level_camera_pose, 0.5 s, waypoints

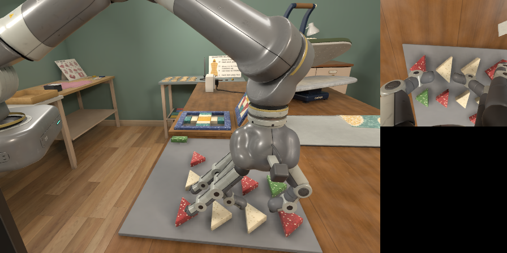R 116 302 337, -1 100 1, -99 -2 14, 37, tips 0 -32 158, 30 122 159, 0 29 160, -30 123 159. Base. Camera 340, -1 36 93, 100 4 0
R529575334499600501401498514037t500500500i500500500m500500500r500500500 B500500500

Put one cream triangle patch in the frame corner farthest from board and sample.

R529579334499600501401498514037t500501499i500503497r500502498
